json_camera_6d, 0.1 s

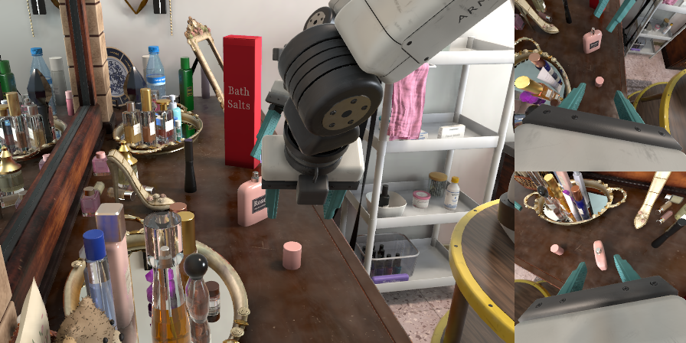R 27 -25 895, -42 91 -5, -71 -29 64, 62. L 59 49 649, -2 49 87, 100 1 1, 65. Camera 1305, 1 -92 -40
{"right": {"position": [0.027, -0.025, 0.895], "rotation": [-0.567, -0.301, -0.767, -0.711, -0.291, 0.640], "gripper": 0.062}, "left": {"position": [0.059, 0.049, 0.649], "rotation": [0.003, -0.870, 0.492, 1.000, 0.011, 0.013], "gripper": 0.065}}

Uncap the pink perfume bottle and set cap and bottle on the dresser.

{"right": {"position": [0.043, -0.068, 0.892], "rotation": [-0.565, -0.301, -0.768, -0.714, -0.289, 0.638], "gripper": 0.062}, "left": {"position": [0.059, 0.049, 0.649], "rotation": [0.003, -0.870, 0.492, 1.000, 0.012, 0.014], "gripper": 0.065}}
